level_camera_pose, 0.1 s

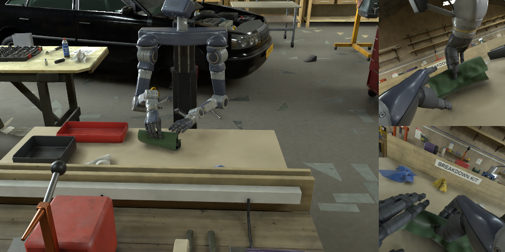R -160 854 1700, 25 92 -30, -14 -27 -95, 8, tips 15 26 125, 20 52 126, 3 45 125, -12 49 120, -27 50 109. L -93 889 1748, -47 66 -59, 13 71 69, 96, tips 17 -19 128, 25 -136 106, 4 -147 108, -17 -139 103, -37 -121 88. Base. Camera 1744, 0 43 90, 100 1 0
R460714675525592470486473405008t500500500i500500500m500500500r500500500l500500500 L477722687453566441513571569096t500500500i500500500m500500500r500500500l500500500 B500500500

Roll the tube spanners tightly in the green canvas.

R460713675526592470486473405000t502524493i499484494m501496498r500500501 L477723687453566441513571569096t499504500i500499499m500500501
